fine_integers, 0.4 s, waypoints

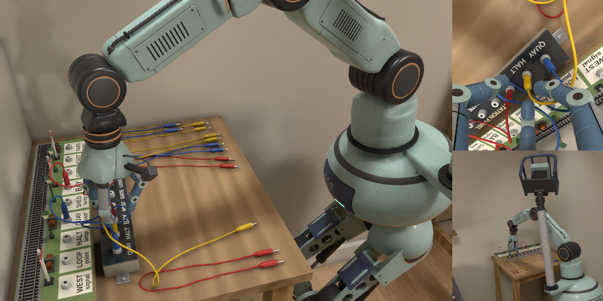R 588 125 92, 5 1 -100, 96 29 6, 29, tips 0 -34 147, 15 8 147, -15 9 147. Base. Camera 557 744 612, -24 -80 -55, -96 29 0
58760,12472,9151,18486,24955,692,2947,0,-3381,14664,1482,848,14660,-1483,894,14660,0,0,0

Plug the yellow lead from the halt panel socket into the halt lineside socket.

56165,12907,12608,18557,24935,608,2935,0,-3392,14662,1507,890,14666,-1489,911,14657,-5,-4,0
